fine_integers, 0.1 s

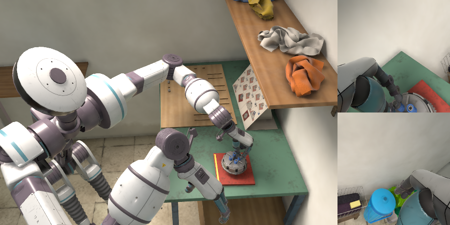R 687 100 458, 0 1 -100, 100 0 0, 119, tips 21 -14 152, 30 130 154, 6 130 155. L 560 582 130, 0 -1 -100, -84 -54 0, 0, tips 8 -48 153, 36 -67 156, 9 -55 88. Base. Camera 959 -336 1351, -50 52 -69, 75 66 -4
68659,10004,45805,-22166,-22208,-54,11900,2132,-1357,15192,2994,12958,15361,576,13027,15451,55971,58167,12998,27530,-15060,112,0,806,-4847,15323,3590,-6678,15555,881,-5535,8810,0,0,0

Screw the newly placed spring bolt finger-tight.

68659,10006,45795,-22167,-22210,-55,11900,2124,-1353,15192,2996,12954,15362,572,13022,15453,55987,58169,12937,27528,-15064,101,218,1606,-4047,15323,2890,-7478,15555,882,-5536,8823,8,-5,0
